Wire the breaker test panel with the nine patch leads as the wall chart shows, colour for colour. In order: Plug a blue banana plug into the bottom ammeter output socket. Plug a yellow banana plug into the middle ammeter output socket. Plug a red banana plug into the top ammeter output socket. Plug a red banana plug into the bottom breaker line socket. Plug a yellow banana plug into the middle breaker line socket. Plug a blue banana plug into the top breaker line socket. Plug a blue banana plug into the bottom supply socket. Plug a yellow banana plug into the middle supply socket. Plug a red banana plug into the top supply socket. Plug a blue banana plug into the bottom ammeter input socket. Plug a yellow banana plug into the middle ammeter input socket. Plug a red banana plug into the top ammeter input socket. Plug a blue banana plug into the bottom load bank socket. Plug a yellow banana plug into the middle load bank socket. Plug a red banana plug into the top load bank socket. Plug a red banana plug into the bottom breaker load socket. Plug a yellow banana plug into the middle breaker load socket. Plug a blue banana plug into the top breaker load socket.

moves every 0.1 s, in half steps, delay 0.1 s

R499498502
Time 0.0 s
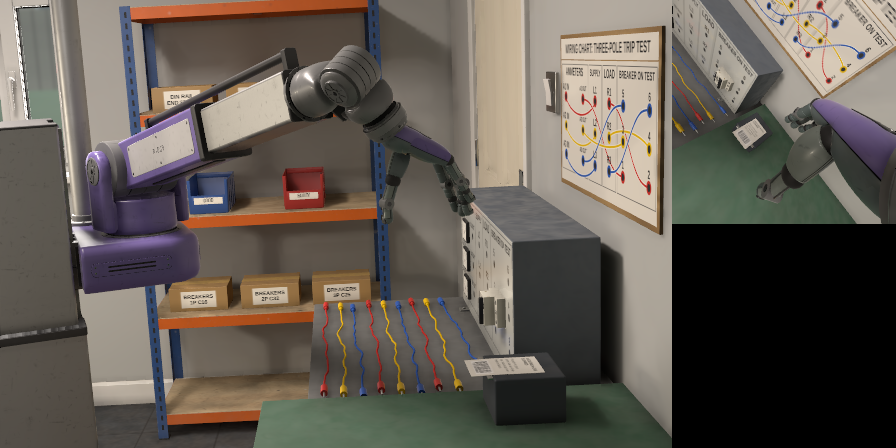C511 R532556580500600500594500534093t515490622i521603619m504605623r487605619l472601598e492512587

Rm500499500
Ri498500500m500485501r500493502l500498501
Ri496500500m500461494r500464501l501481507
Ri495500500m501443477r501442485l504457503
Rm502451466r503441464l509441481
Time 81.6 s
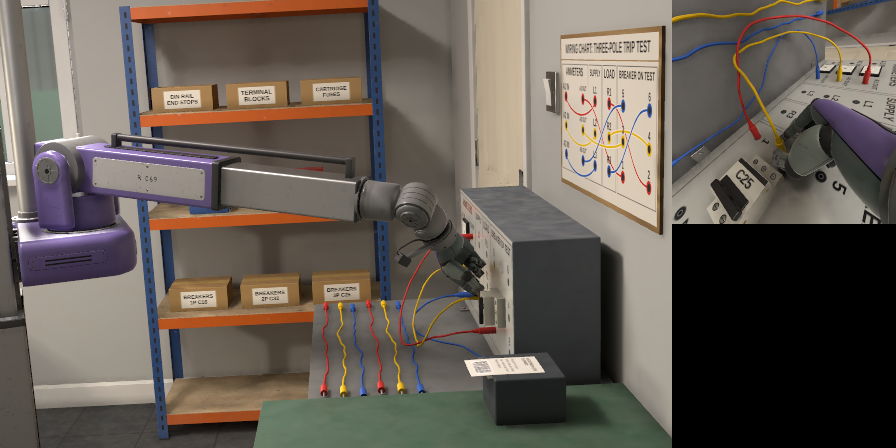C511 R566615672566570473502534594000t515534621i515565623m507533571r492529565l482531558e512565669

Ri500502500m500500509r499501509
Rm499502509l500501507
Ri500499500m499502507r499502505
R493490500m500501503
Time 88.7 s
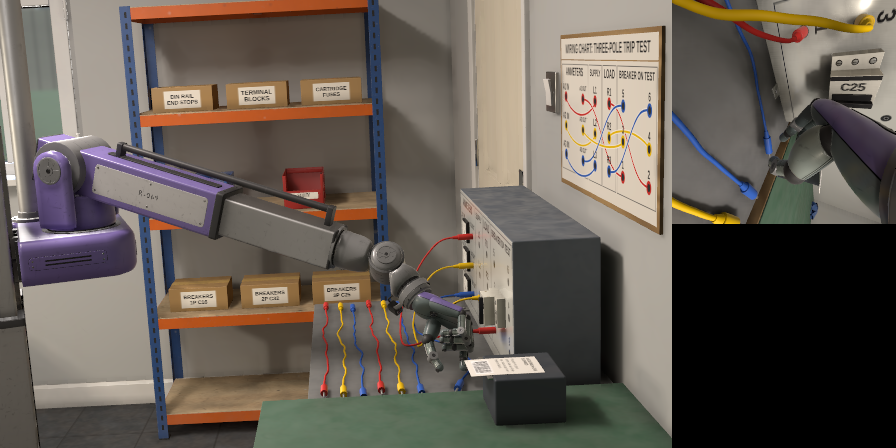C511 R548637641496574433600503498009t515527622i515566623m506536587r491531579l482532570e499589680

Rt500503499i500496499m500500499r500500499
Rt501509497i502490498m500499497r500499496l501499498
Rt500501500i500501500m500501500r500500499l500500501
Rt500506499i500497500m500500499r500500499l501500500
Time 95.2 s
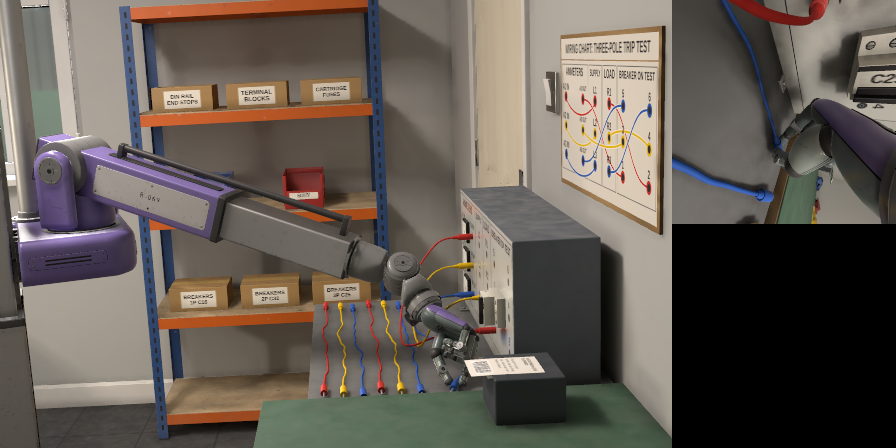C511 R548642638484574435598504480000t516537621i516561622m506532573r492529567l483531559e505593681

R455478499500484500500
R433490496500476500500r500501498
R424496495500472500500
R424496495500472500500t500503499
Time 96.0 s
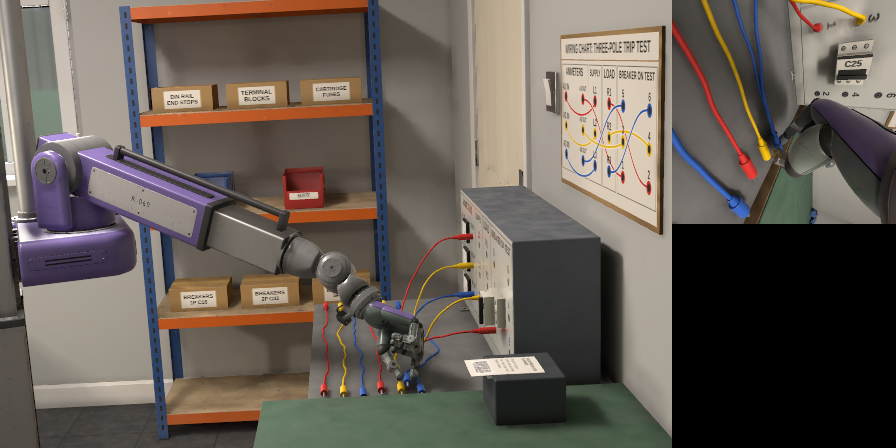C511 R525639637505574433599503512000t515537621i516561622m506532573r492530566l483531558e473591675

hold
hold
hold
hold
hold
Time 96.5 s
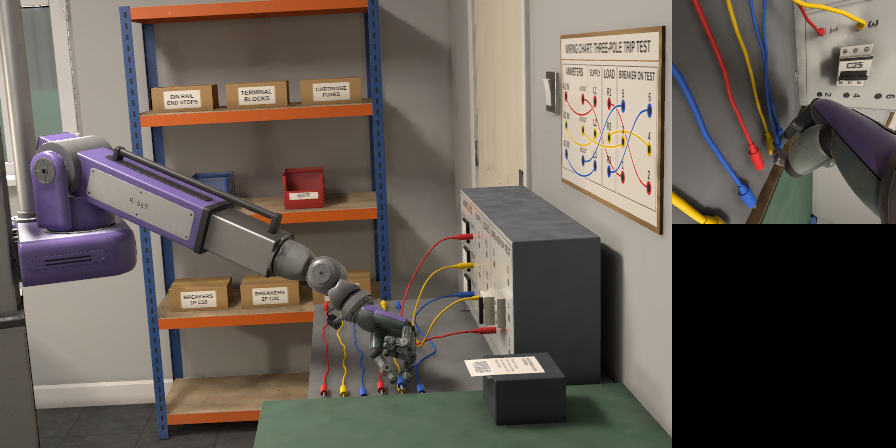C511 R523640637506574433599504513000t515537621i516561622m506532573r492530566l483531558e472591674

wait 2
R500504500t500502500i500498500l500500502
R500508500t500501500i500499500m500501502r500500501l500500503
Rt500499500i500501500m500501504r500500502l501500504
Rm500501505r500500503l501500504
Rt500502500i500498500m500501504r499500503l501501504
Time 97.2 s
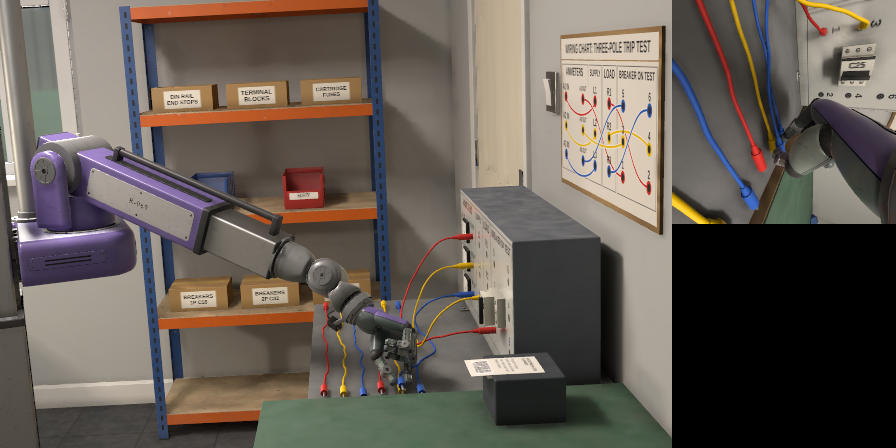C511 R523641637506574433599504513000t515536621i516562622m506533576r492530568l483531561e472592674

Rm500501504r499500503l500501504
Rm500501503r499500502l500501504
Rt500501500i500499500m500501503r500500502
Rl500500503
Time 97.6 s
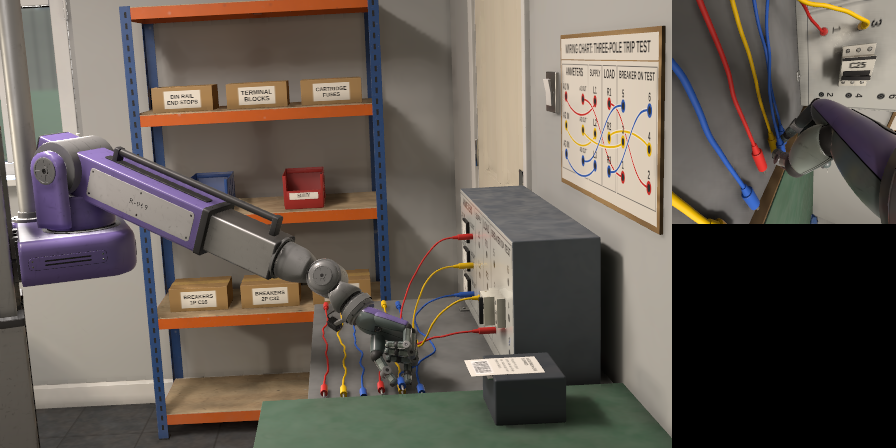C511 R523641637506574433599504513000t515536622i516562622m506534581r491530573l482531565e472592674

Rt501503499i501497499m500500502
Rt501506498i501494499m500499499r500500498l501500500
Rm500499496r500499496l501500497
Rt501506498m500499496r500499496l502500497
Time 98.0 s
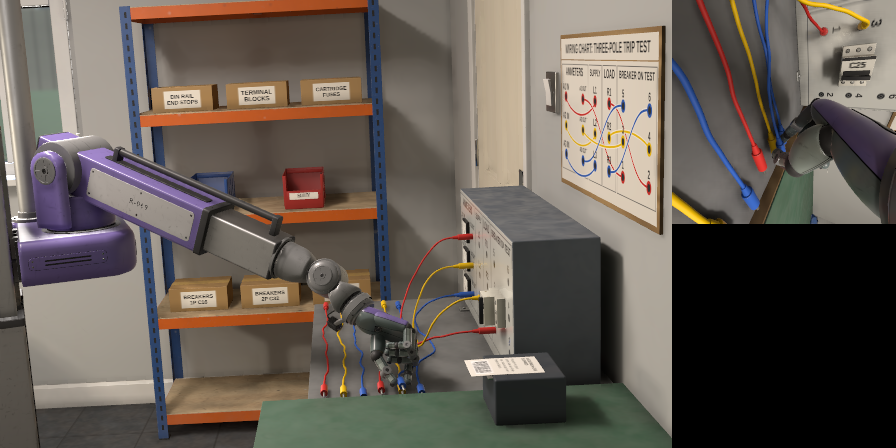C511 R523641637506574433599504513000t515537621i516561622m507534582r492530573l482531566e472592674

R499498502500498500500t501507498i501494498m500499496r500499496l501500497
R502484508500490500500i501494499m500499496r500500496l501500497
R505468515501480503500
R508454524499468504500
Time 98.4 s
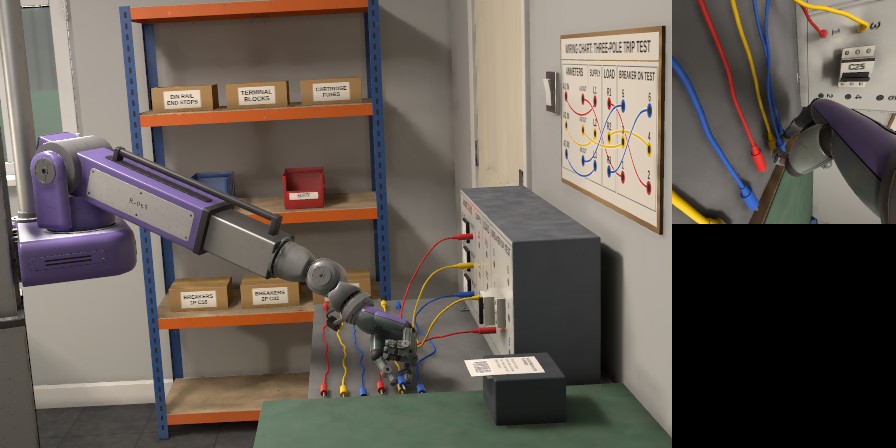C511 R524639638509574433598504518000t515537622i516561622m507533576r492529569l483531561e471589674

R512444532498458503500t501508497i501492498m500500498r500500497l501500499
R517440540498452503500t501510497i501491498m500500497r500500496l501500498
R518440545498452503500t501511496i501489497m500500496l501500498
R520442546498452503500t502513495i502488497r500500496
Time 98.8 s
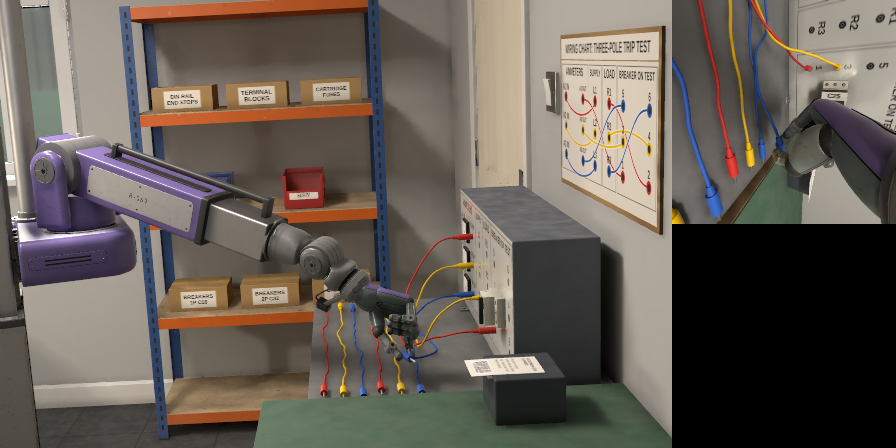C511 R527628645526573437589508545000t515538622i516561622m507533573r492529566l483531559e469579673

R520442546499452502500t502514494i502486496l500500499
R522442546499452502500t502515494m500500499
R522444546499450504500
R521444545498452506500
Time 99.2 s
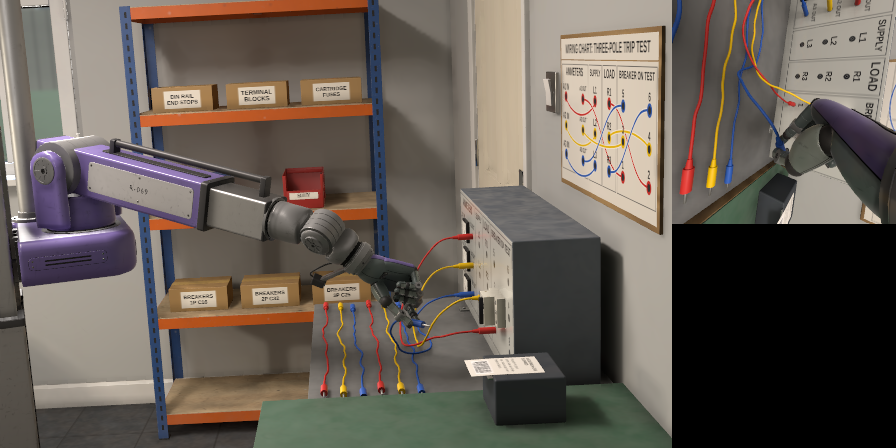C511 R532616656544573447569510572000t515538622i516560622m507533571r493529564l482531557e472569671

R521444545499452504500l501500500
R523446541499452504500
R528450538498452503500
R536454533498452503500
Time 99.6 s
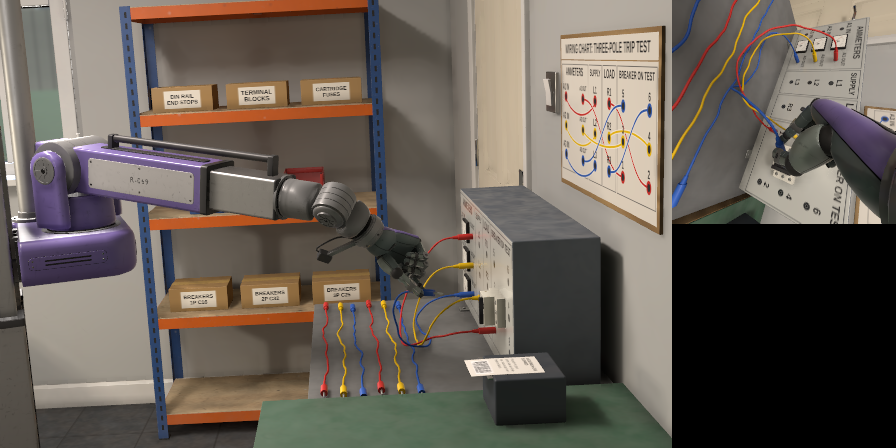C511 R537605665557574464540514591000t515538622i516560622m507533571r493529564l483531557e479559668

R542464528498452506500
R550474519498452506500
R556482510499454504500
R550490504499464504500
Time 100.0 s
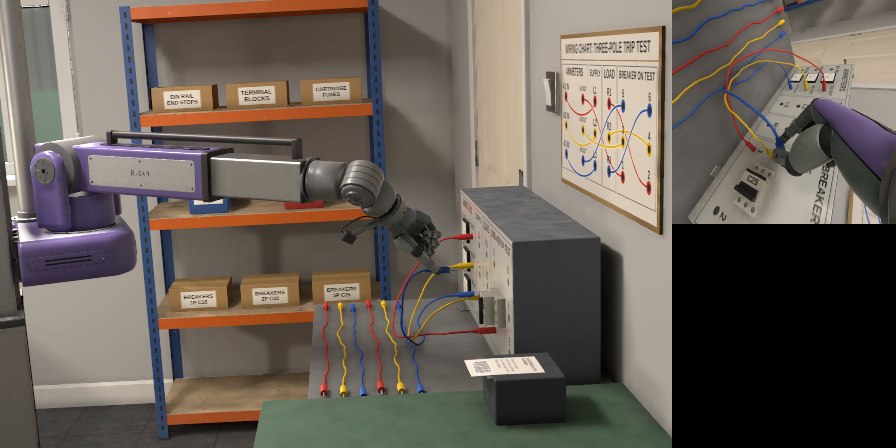C511 R547599671564575483507516598000t515538622i516560622m507533571r493529564l483531557e496553662

R536496500499476502500
R520498499499486502500
R507498500
R502498501t502510496i501491498m500500499
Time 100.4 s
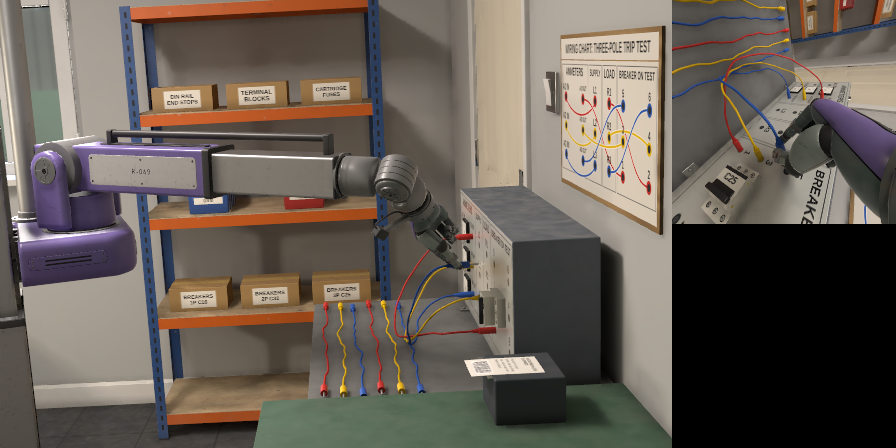C511 R554598672564576493491517598000t515538622i516560622m507533571r493529564l483531557e504552659

Rt502507498i501495499
Rm500500501r499501500l501500502
Rm500500502
Rm500500503r499500501l501500503
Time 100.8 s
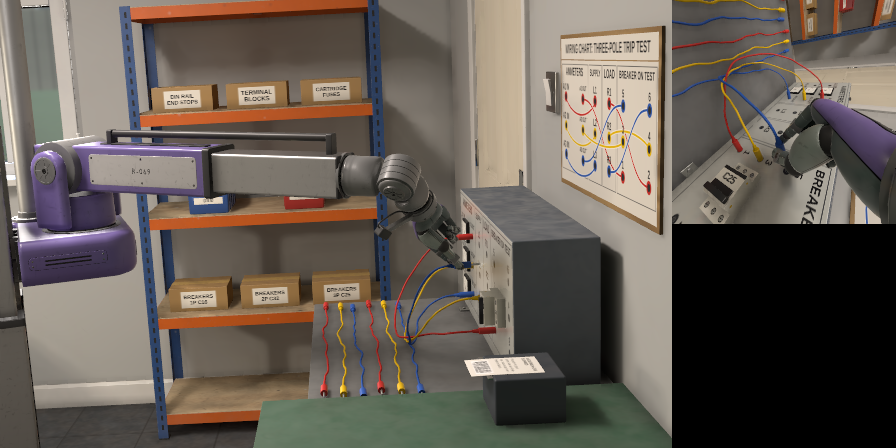C511 R554598672564576493491517598000t516537622i516561622m507533571r492529564l483531557e504552659

R506498499
R517500499
R529500500499502502500
R531500501
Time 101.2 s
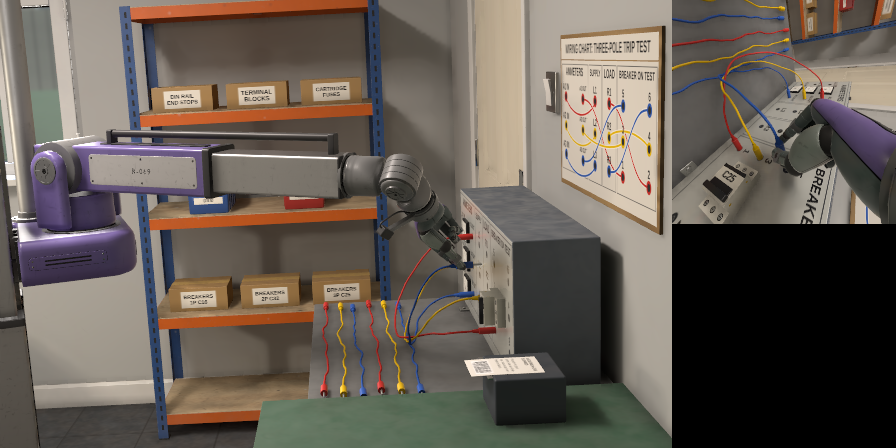C511 R557598672564576493491517598000t516537622i516561622m507533573r492529566l483530559e508552659

R524500499502502501500
R517498499
R509498501
R503498502498500499500
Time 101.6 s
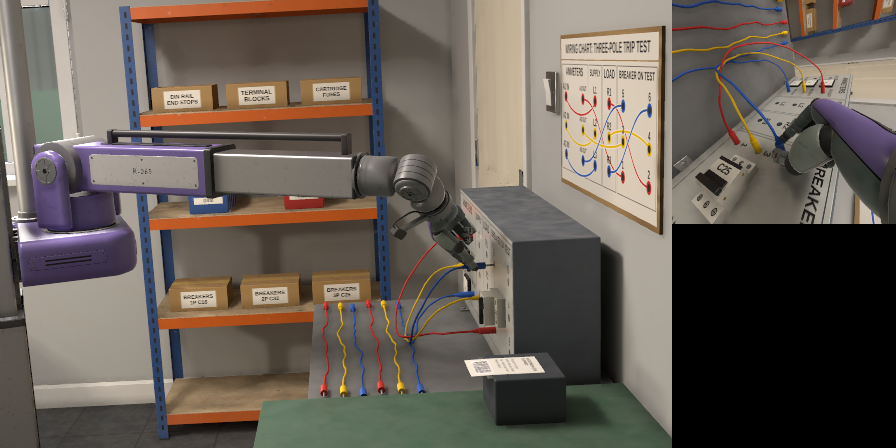C511 R562599671563577492492516598000t516537622i516561622m507533573r492529566l483530559e512552659

hold
hold
R503496499t501512495i501491498
R509496497t501515494i502488497m500500499r500500498l501501500
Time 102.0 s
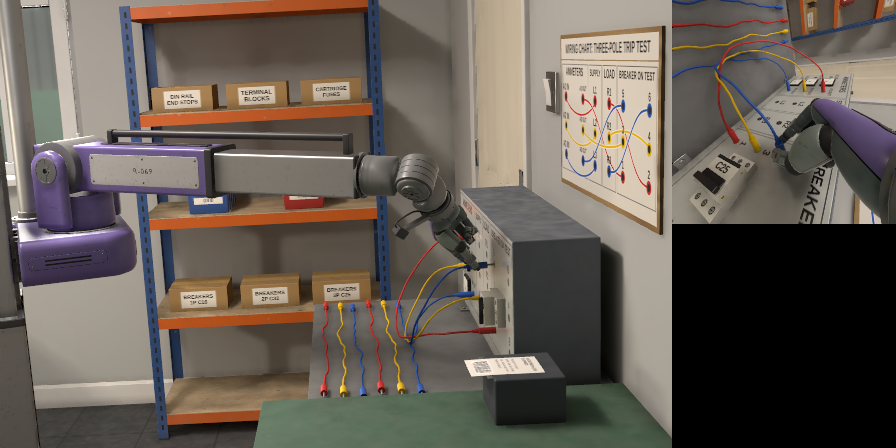C511 R562599672563577492492517598000t516537622i516561622m507533573r492529566l483530559e512552659

R511496498t501516493i502486496m500500498l501501499
R513498499t501519491i502482494r500500497
R514500500t501521490i503479493m500500498
R517500499t501523489i504475491l501500500
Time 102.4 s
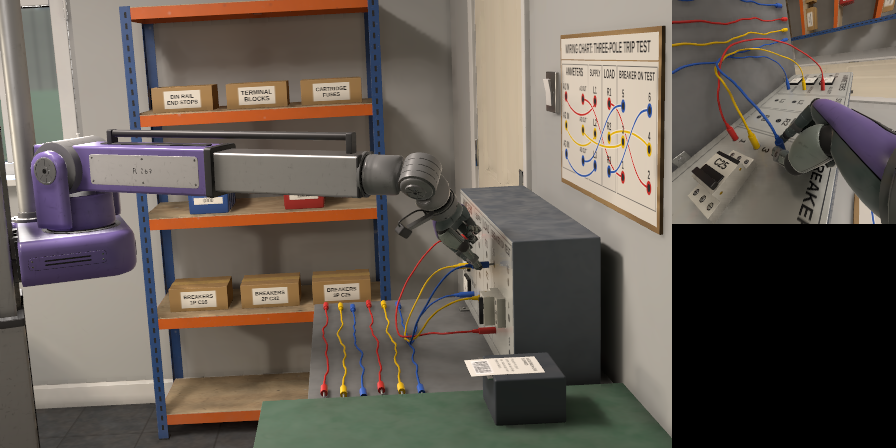C511 R564598671563577492492517598000t517539621i516561622m507533571r492529565l483531558e515552658

R516500498t501525487i505472489
R517502499t500526486i503468486
R522502500i503467486l501500500
R523502498i504468487
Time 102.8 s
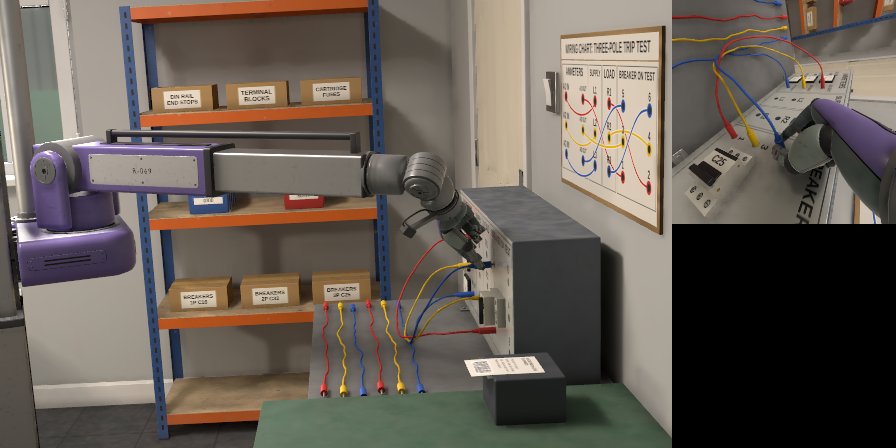C511 R566598671563577492492517598000t519541620i517562622m507533570r492529564l483531557e517552658

R520502499t501525486
hold
hold
R504500501
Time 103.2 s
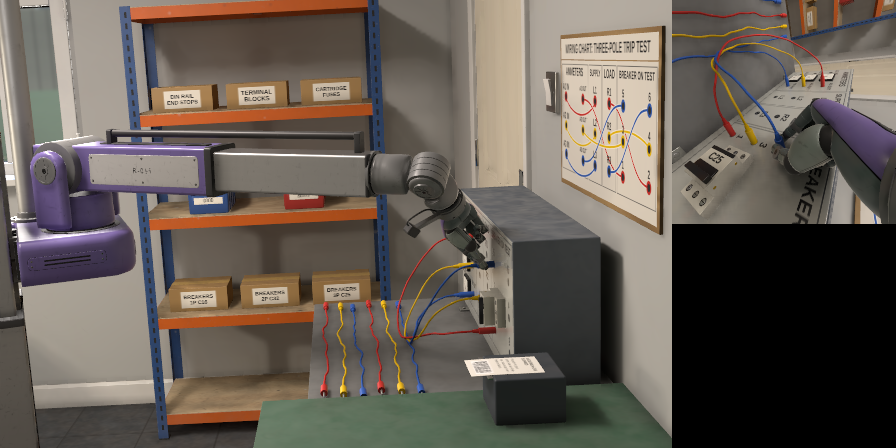C511 R567598671563577492491517598000t520541620i517562622m507533570r492529564l483531557e518552658

R497500501
R494500501
R493500500
Rt500523488i504472489m500500499
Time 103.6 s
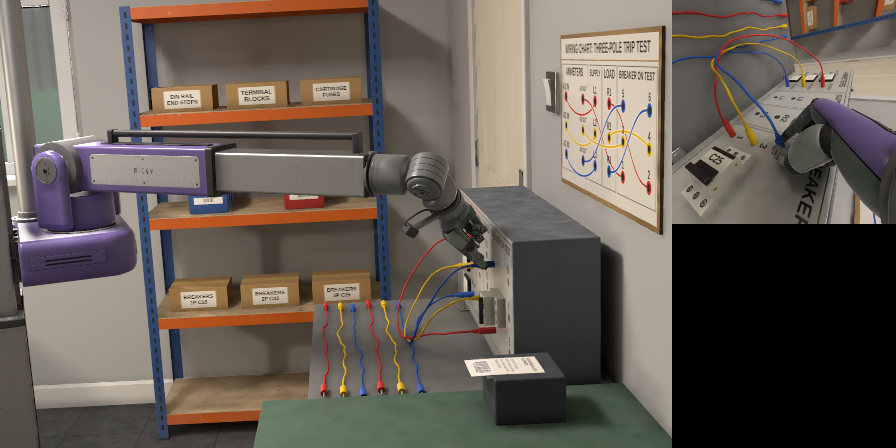C511 R566598671564577492492517598000t518541620i516562622m507533570r492529564l483531557e516552659

Rt500520491i503476492
Rt501522489i504473490
R497498501t502526486i500470487
Rt504529484i496471487
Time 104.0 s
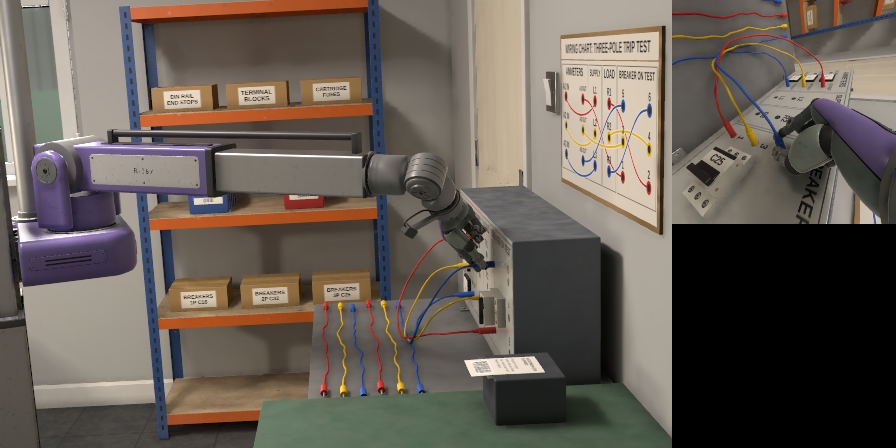C511 R566599671563577492492517598000t516540621i519561622m507533570r492529564l483531557e516552659

Rt506528484
Rt507528484i504471488
hold
hold
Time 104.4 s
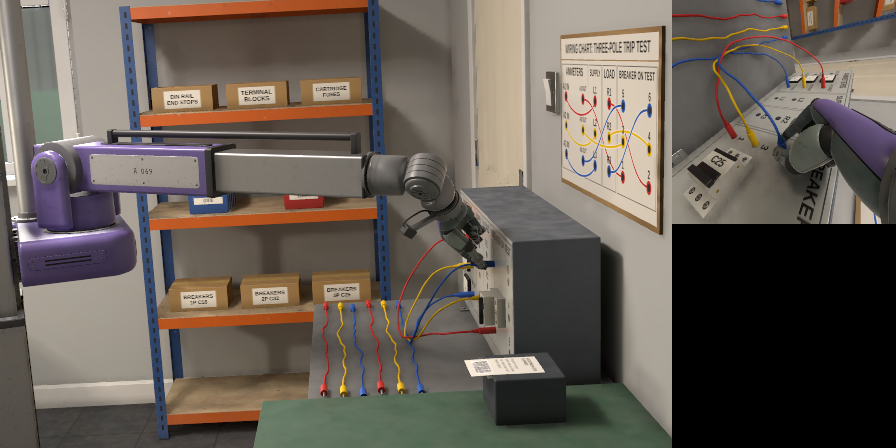C511 R565599671563577492492517598000t516540621i517561622m507533570r492529564l483531557e516552659

Rt503515493i501485495
Rt499500500i499500500r500500501l501500500
Rt500499500r500500501l500500501
Ri501500500r500500499l500500501
Rt499499500i500499500r500500499l500500499
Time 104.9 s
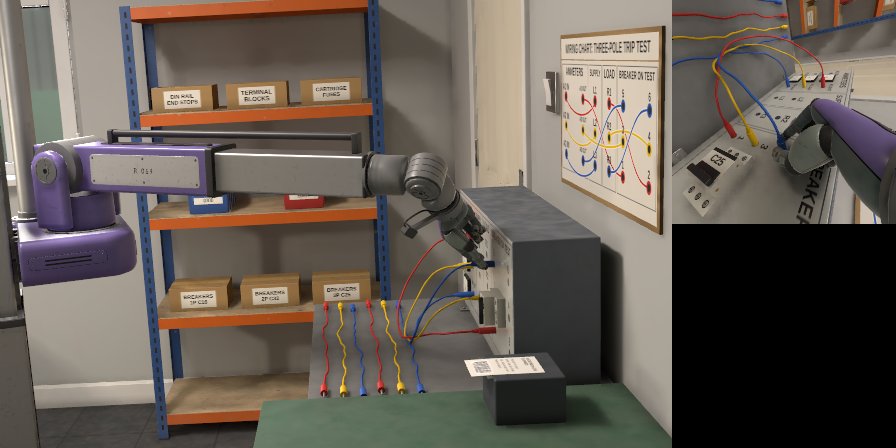C511 R566598671563577492492517598000t516538621i517563623m507533570r492529564l482531557e516552659

Rt499499500l500500499
Rt499495500i499504501m500500501r500500501l500500501
Rt499489500i499507500m500502505r499501507l500500505
Rt500491500i499507500m500501510r499501506l500501509
Ri499502500m500502512l500500505
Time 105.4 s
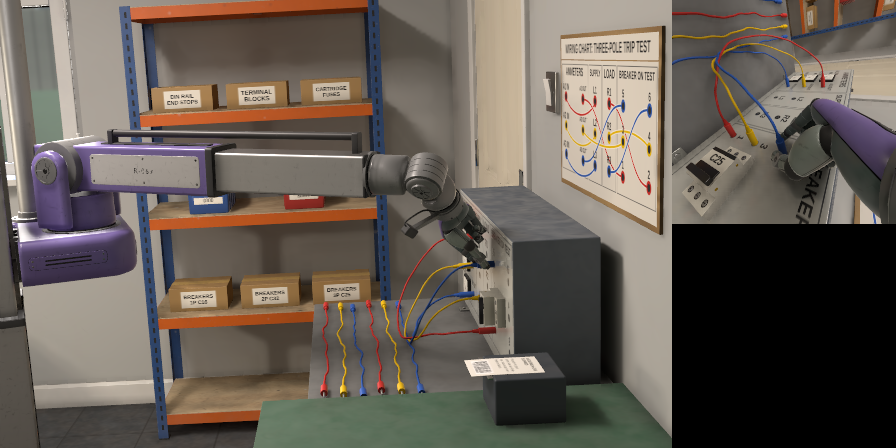C511 R566598671564577492492517598007t515529621i516570623m507534575r492530570l482531561e516552659

Ri500499500r500501503l500500506
Rt500500501i500497500m500501503r500501503l500501506
R493490500m500501504r500501503l500501506
R483476501r499501503l501501502
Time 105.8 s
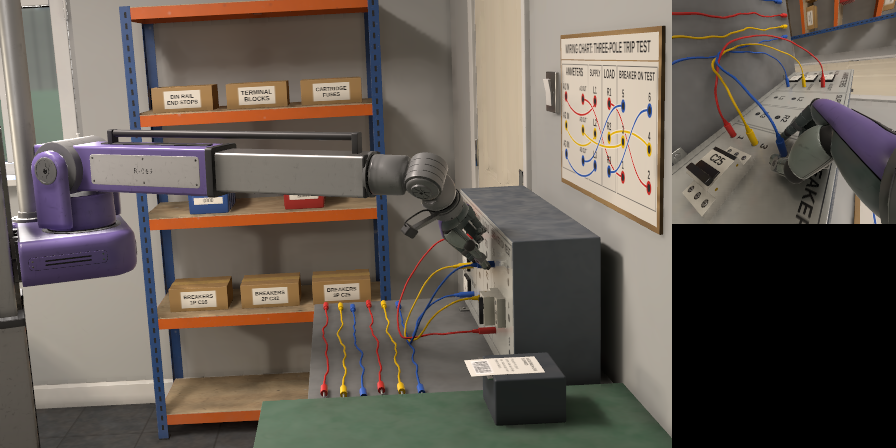C511 R566598671563577492492517598009t515528622i515568623m507535584r492531574l482531568e516552659

R463466502500508500500r499500503l501501502
R438466503501524498500
R420476502502538497500t500502500i500498500l500501502
R413488500503548495500t500507498i501492499m500500499r500500499l501500500
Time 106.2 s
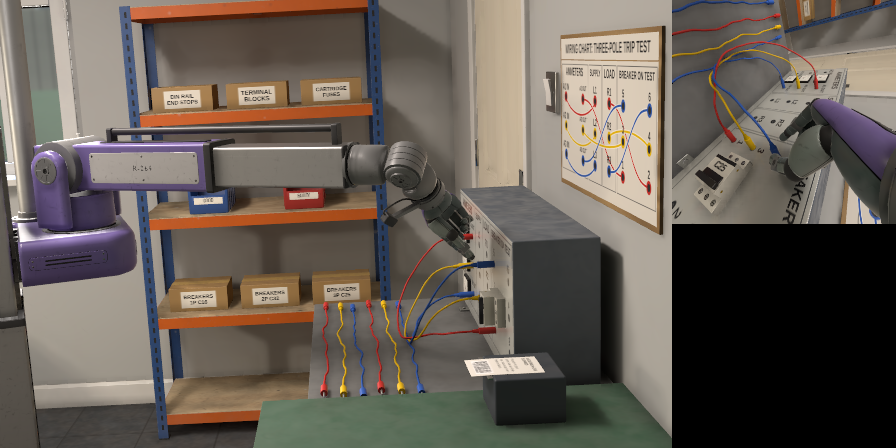C511 R555592671562576483507516598008t516528622i515567623m507536586r491531578l482532570e501547663

R422506492503552495500t499502500i500498500m499501500r501500500l501500501
R437524480502554494500
R453542466501554496500
R468554457501554496500r499500500
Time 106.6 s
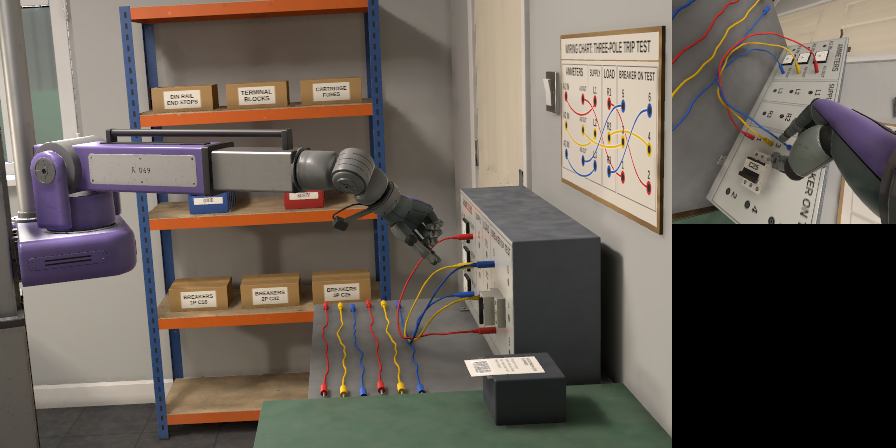C511 R541596666555575462544513589005t515531622i515564623m506537586r492531578l482532570e481552670

R480566451503556495500
R486572448502556494500
R490574446501556496500
R492576447501554496500
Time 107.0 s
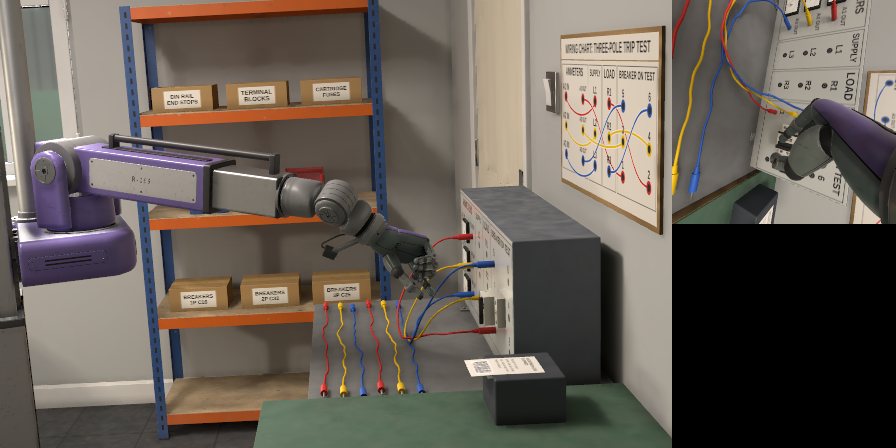C511 R537611655538574445576509565005t515530622i515565623m506537586r491531578l482532570e476565673

R492578447501554496500
R492580447501556496500
R492576447501554496500
R493570445501552496500
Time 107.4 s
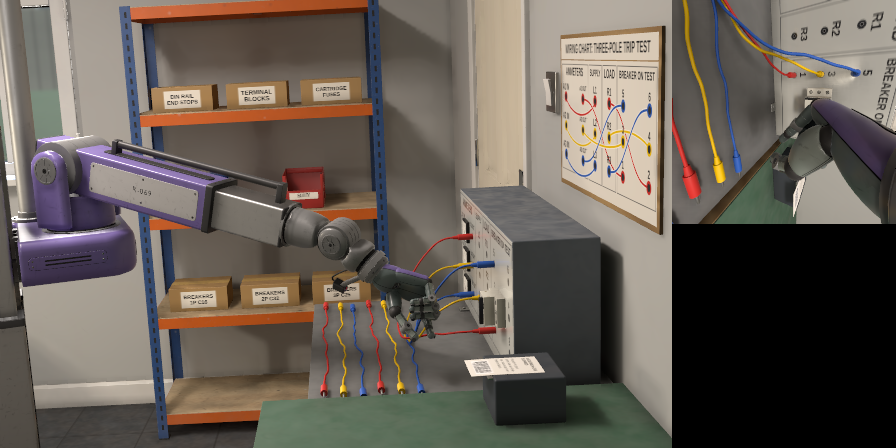C511 R534627643517574435595506531005t515530622i515565623m506537586r491531578l482532570e478580674

R494558448501546496500
R496540459499534497500
R496524473498522499500
R499510487
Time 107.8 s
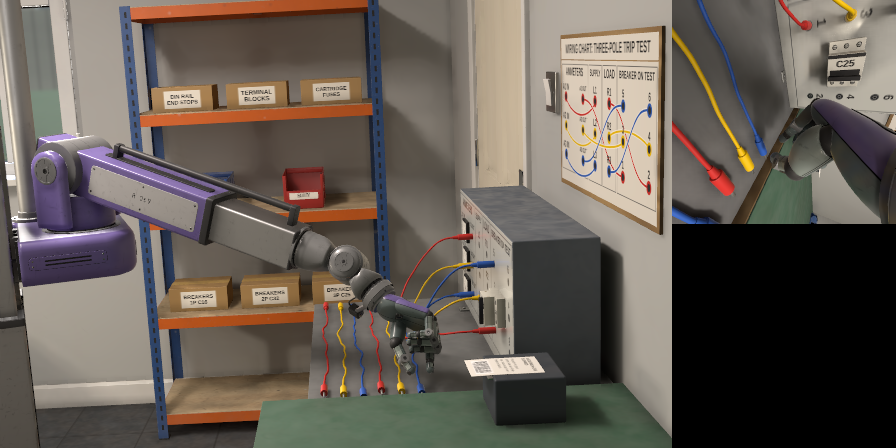C511 R533637634502575433600503507005t515530622i515565623m506537586r491531578l482532570e482588673

R499504494499504502500
hold
hold
hold
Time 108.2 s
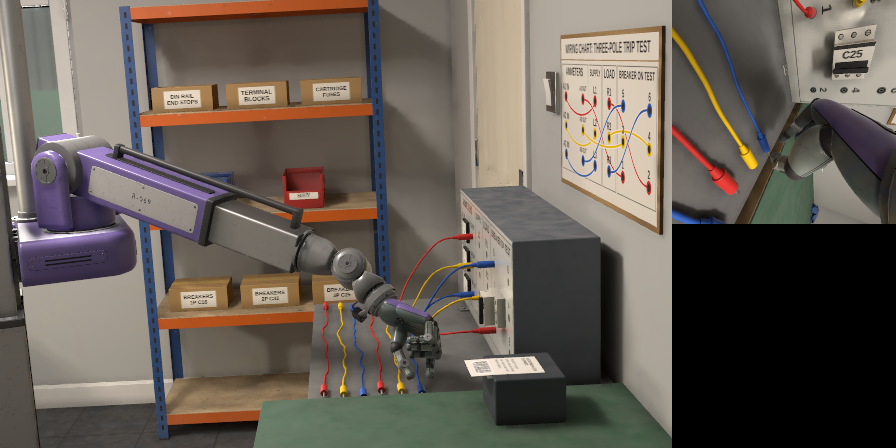C511 R532637634500574433600504505005t515530622i515565623m506537586r491531578l482532570e483589673

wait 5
R502512508501504498500
R503526514499508497500t500502500i500498500
R500532512498508499500t501505499i501496500m500499500r500500499
R497526505500504500500t501509497i501492498m501498496r501499496l501500497
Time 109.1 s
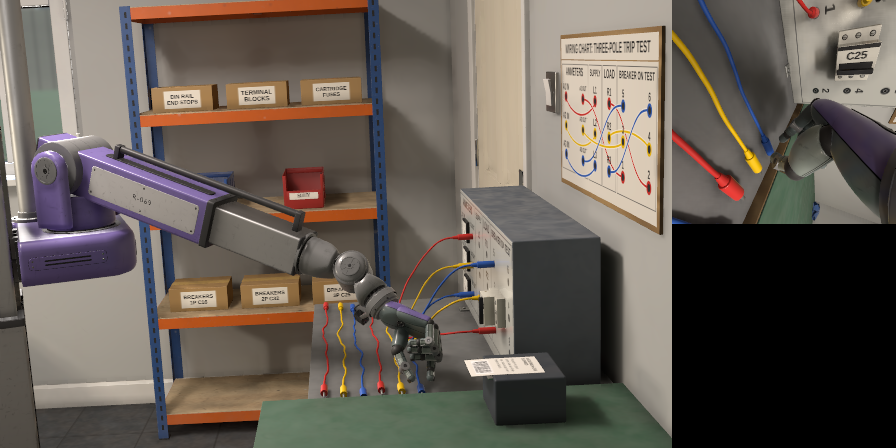C511 R533641635499574433600503502003t515531622i516563622m506537586r491531578l482532570e484593675

R497514501t500501500i499500500m500500501r500500499l500501500
Rt500497501i500503501r500500501l500501501
Rt500497501i499507501m500501502
Rt501507498i501497499m500499498r500500498l501500500
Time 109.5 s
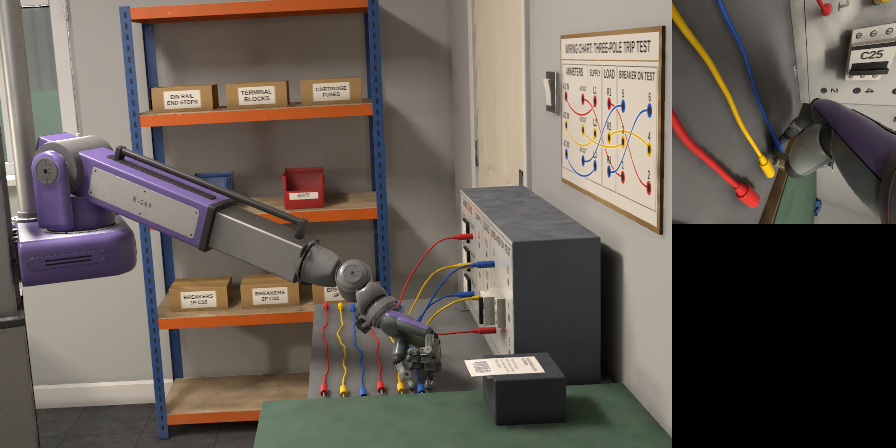C511 R533644636498574433600503501001t515534622i516563622m506536587r491531578l481532570e484595675

Rt501510498i501493499m501498496r500499496l502499496
Rt500502501i500499500m500500501r499500500l501500501
Rt500499500i499504500m500501502r500500501
Rt500504498i500499500m500500499r500500499l501500500
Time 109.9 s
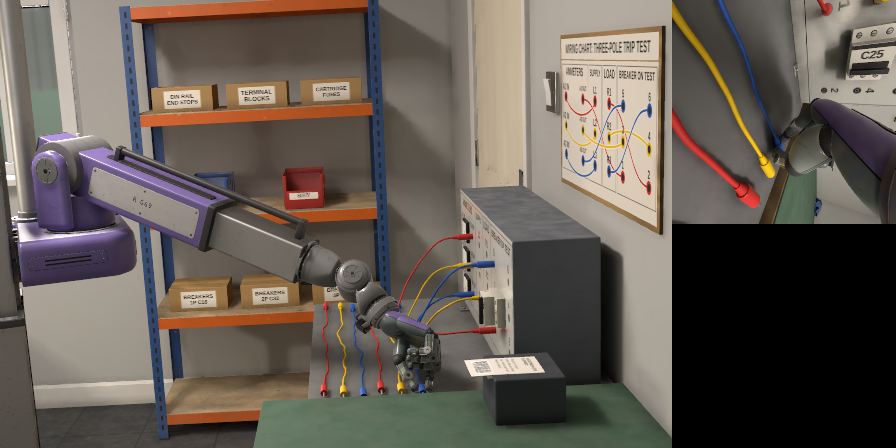C511 R533644636498574433600503501000t515537622i516563622m506535585r491531577l482532569e484594675

Ri500497499m500498496r501499496l501499496
Rt501508498i501493499m500498496
Rm500498496r500499496l501499496
Rm500498496r500499496l501500496
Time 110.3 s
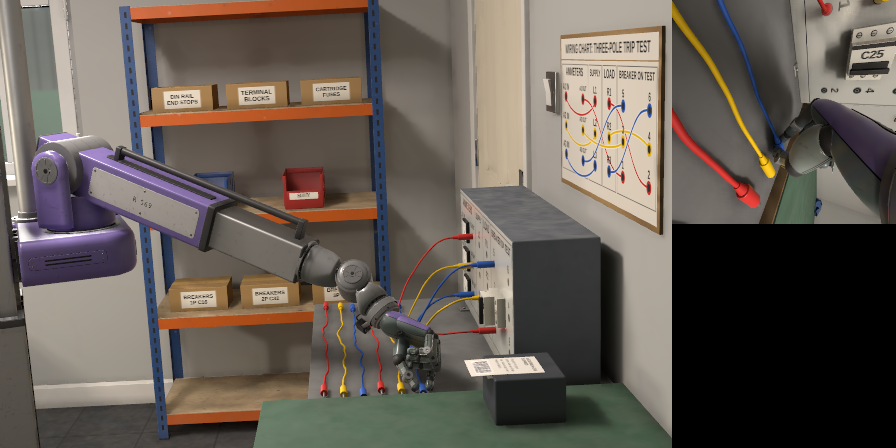C511 R533644636498574433600503501000t515539621i516562622m506534583r492530574l483531566e484594675

Ri501494499m500499496r500499496l501500496
Rt501507498m501499496r500499496l501500497
R499496502m501499496r500499496l501500497
R497482501m500499496r500499496
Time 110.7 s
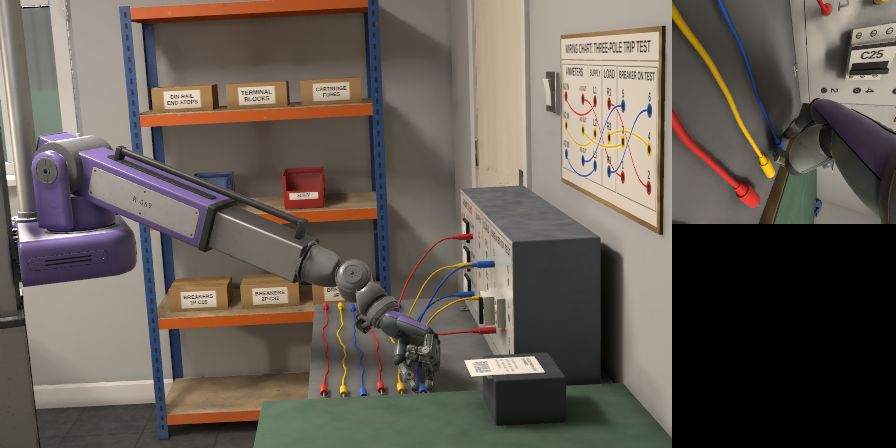C511 R533644636498574433600503501000t515539621i516562622m507533578r492529570l483531561e484594675

R494470501
R472472506m500500497r500500497
R451486509
R451498509m500500497
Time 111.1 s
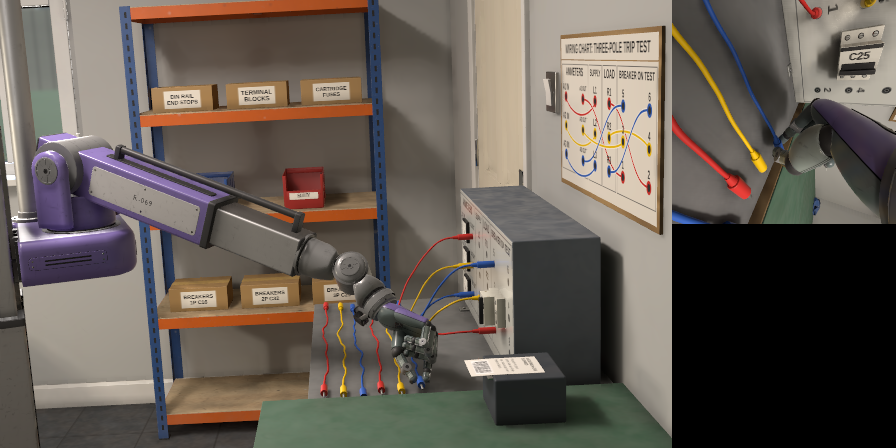C511 R529639636498574433600503501000t516539622i516562622m507533575r492528567l483531559e478590676

R465506506
R483506503
hold
hold
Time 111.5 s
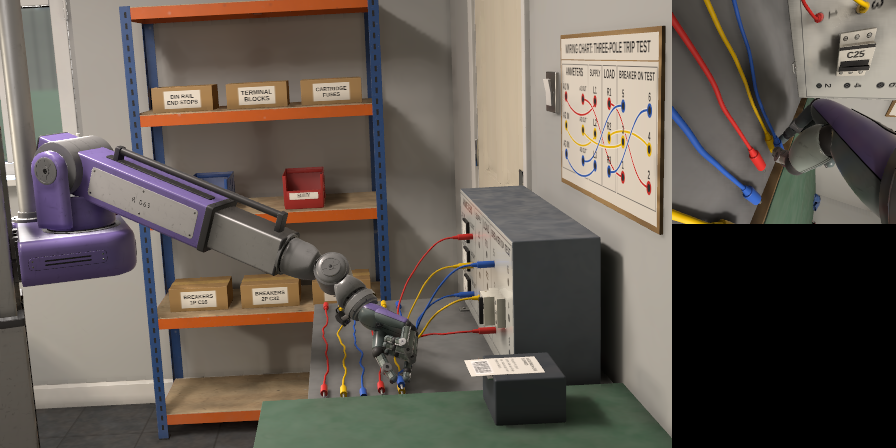C511 R523640637498574433600503501000t516539622i516562622m507533572r492528567l483531559e474591677

hold
R500504500t500506498i500496499m500500501r499501498l500500501
R498508499t500505499i500498500m500500503r499501500l500500503
Rt500504499m500501504r499501502l500500504
Rt501503499i500499500m500501505r500501503l500501505
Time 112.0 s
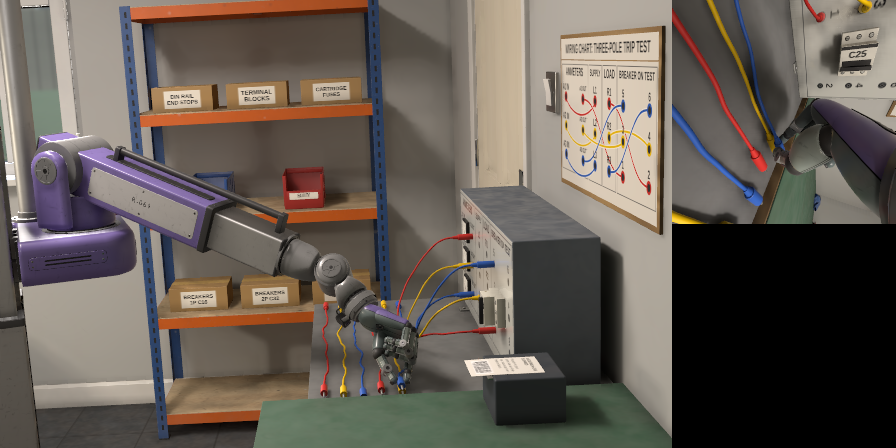C511 R523641637498574433600503501000t514539622i516563622m507533574r492529567l483531560e474592677

R500502500m500501505r500500503l500501505
Rt501502499m500501504r500500502
Ri500499500m500501504r500500502l501500503
Rl501500503
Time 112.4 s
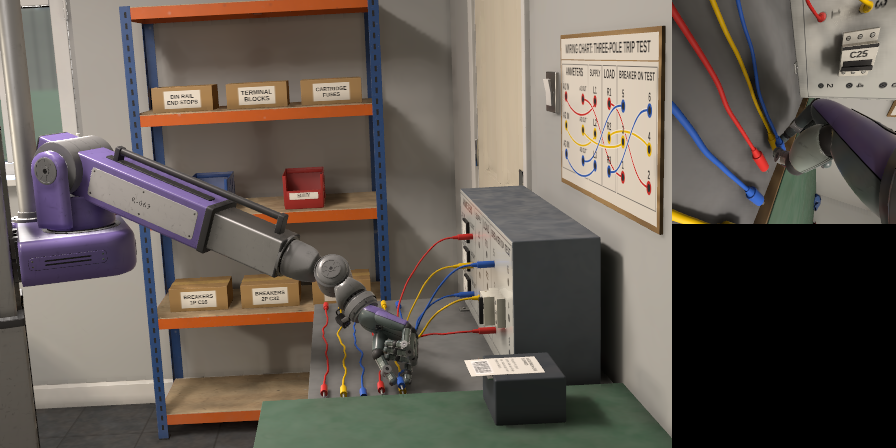C511 R523641637498574433600503501000t515539622i516563622m507534579r492530572l482531564e474592677

Rt501504499i500497500m500501503r500501501
Rt502507498i501494499m500499500r500500498l501500500
Rm500499497r500499496l501500498
Rt502507498i501494499m500499496l501500497
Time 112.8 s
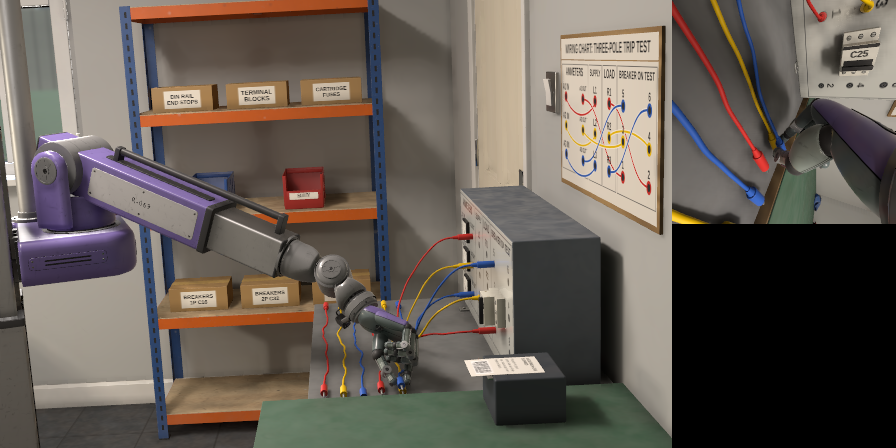C511 R523641637498574433600503501000t515539622i516563622m507534580r492530573l483531565e474592677

R499498502500498500500m500499496r500499496l501500497
R498484506499494502500t501508497m500499496r500499496
R498466513499486502500l500500498
R496448531499476502500
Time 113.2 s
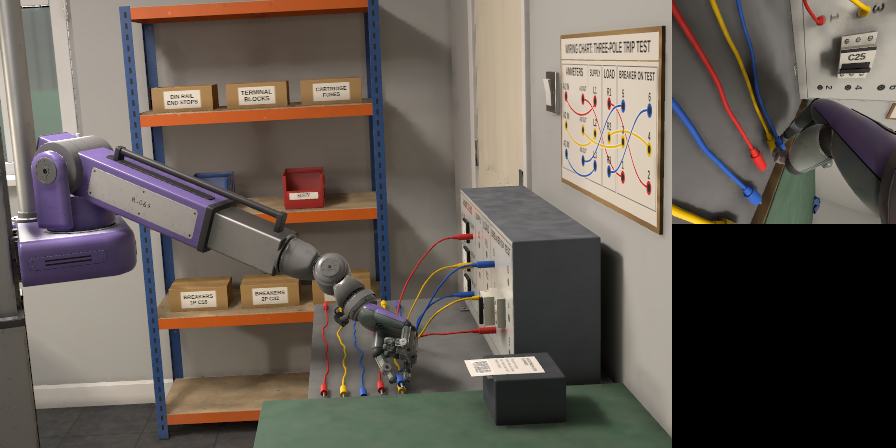C511 R523638639501574433600504505000t515539622i516562622m507533576r492529569l483531561e473589677

R492438548499468502500t501508497m500500498r499500498
R491442571498462503500t502510496i501492498m500500497r500500497l501500499
R491448590498458503500t502511496i501491498m500500497r500500497l501500498
R489452600498456503500t502512495i501489497m500500497r500500497
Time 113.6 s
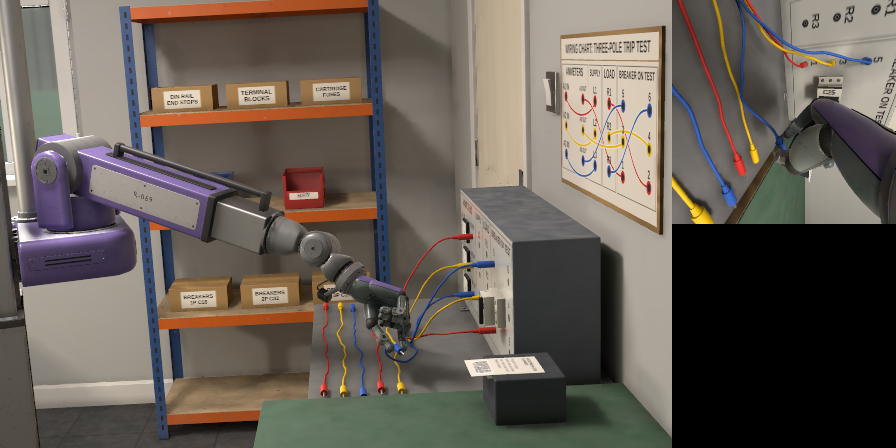C511 R522627652516573434595506531000t515539621i516563622m507533573r492529567l483531559e466579683

R489454603498454503500t502514495i502487497r500500497l501500499
R489454603499454504500t502515494i502485497m500499498l501500499
R492456603499454504500r499500497
R493454605499454504500
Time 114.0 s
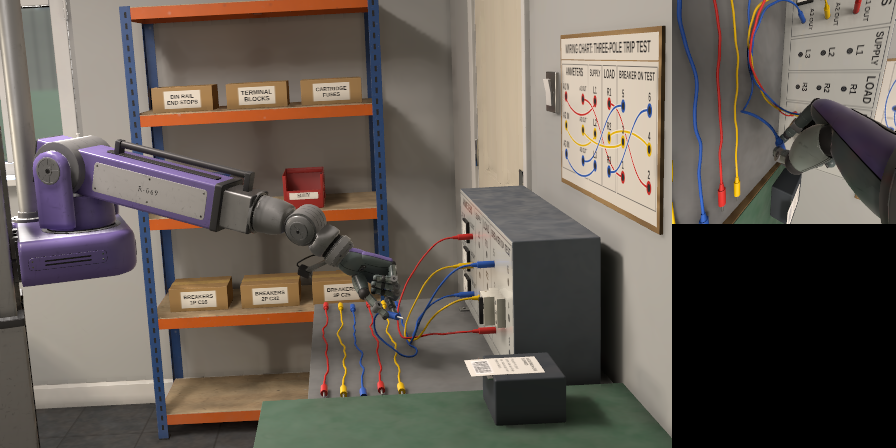C511 R521617674535572440580510559000t515540622i516562622m507532570r492528565l483531557e459570693

R494458604499454504500
R500466598499452504500
R509476595499450504500
R524492588499450504500
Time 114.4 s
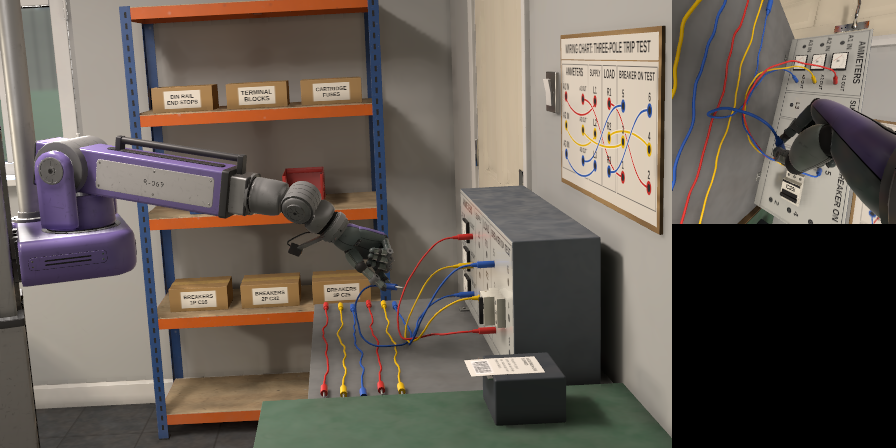C511 R521610695550573453556513582000t515540622i516562622m507532570r492528564l483531557e459563700

R536510576499452504500
R551532565499452504500
R564550552499452504500
R575562542499454504500
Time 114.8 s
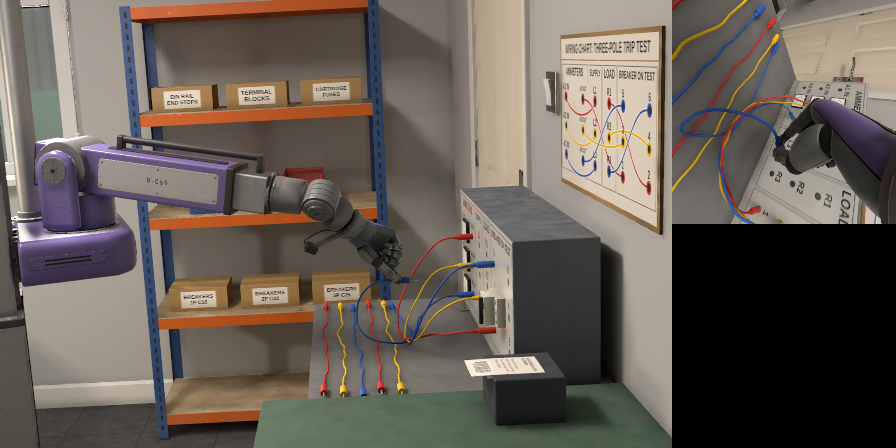C511 R531615710561574471525516595000t515540622i516562622m507532570r492528564l483531557e472567702

R578566535499456504500t503516493i502487497
R576560526499466504500
R573550517499478502500
R558534510500488500500
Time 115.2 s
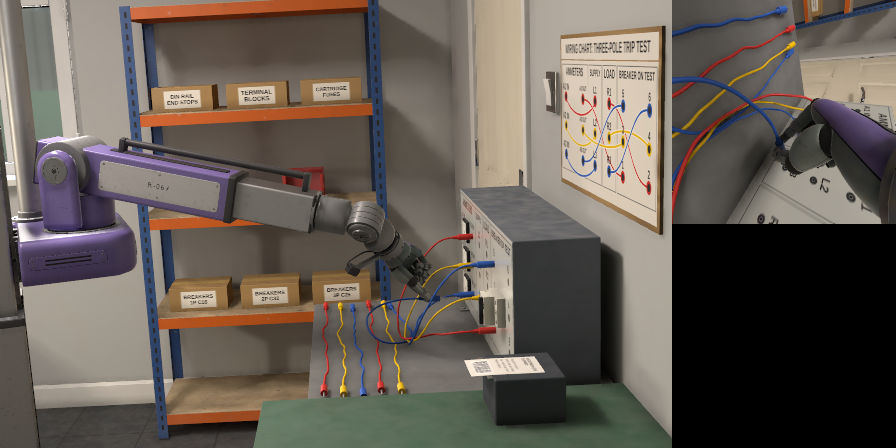C511 R547628716565575486501518598000t516540622i516562622m507532570r492528564l483531557e493577701

R539520502
R522510500t502514494i501489498
R510504499500500500500t502509496i501494499
Rt501508497i500496499m500500501r500501499l500500501
